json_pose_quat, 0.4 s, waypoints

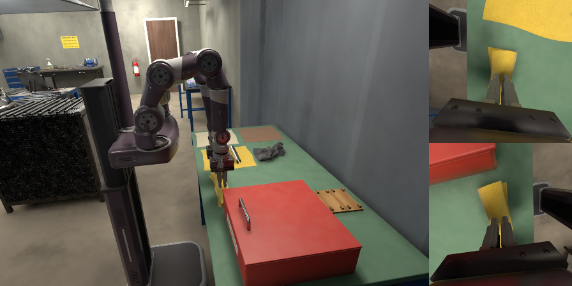R 317 -191 61, -1 0 -100, -100 2 1, 10. L 318 -70 60, 0 1 -100, 100 -1 0, 10. Base. Camera 182 -1056 631, 12 91 -40, 99 -14 -4
{"right": {"position": [0.317, -0.191, 0.061], "rotation": [0.002, 0.700, -0.714, -0.002], "gripper": 0.010}, "left": {"position": [0.318, -0.070, 0.060], "rotation": [0.002, -0.710, -0.704, -0.002], "gripper": 0.010}, "base": [0.000, 0.000, 0.000]}

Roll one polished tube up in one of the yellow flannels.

{"right": {"position": [0.334, -0.191, 0.059]}, "left": {"position": [0.335, -0.070, 0.059], "rotation": [0.003, -0.710, -0.704, -0.001]}}
